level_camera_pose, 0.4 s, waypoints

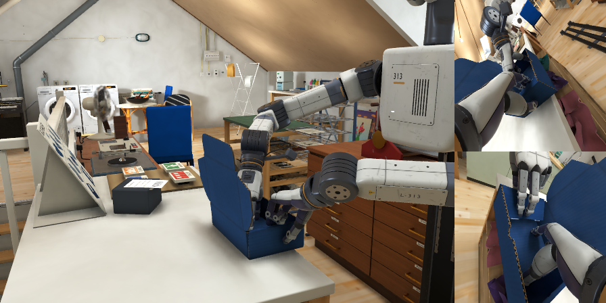R 52 399 931, -2 100 -2, -29 -3 -96, 96, tips 16 -11 122, 24 106 124, 6 107 125, -10 40 67, -21 39 59. L 118 372 804, -31 95 10, 35 20 -92, 52, tips 16 -38 124, 24 -104 125, 7 -106 125, -10 -40 67, -21 -39 59. Base. Camera 1264, -1 22 98, 100 3 0
R513600483498600498471497404096t500500500i500500500m500500500r500500500l500500500 L529593451469595510535520408052t500500500i500500500m500500500r500500500l500500500 B500500500

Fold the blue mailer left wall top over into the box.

R513603483500600500472500404096t500502501m500499500r500500501l500500498 L529595451470595510535520408050i500502501r501500499l501501501
